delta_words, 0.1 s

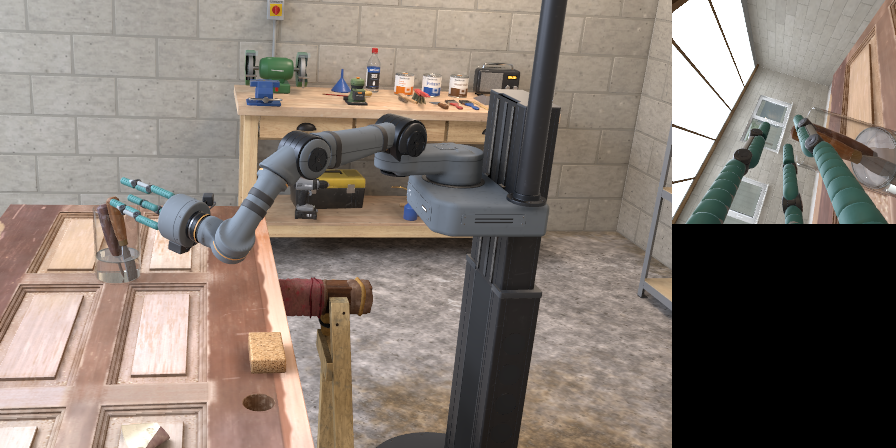R -427 526 1649, -85 -12 51, 38 52 76, 44. Base. Camera 1625, 2 32 95, 100 -6 0

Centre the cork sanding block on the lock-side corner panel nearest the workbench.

R right 17 up 26 near 11 tipaway 0 B500500500
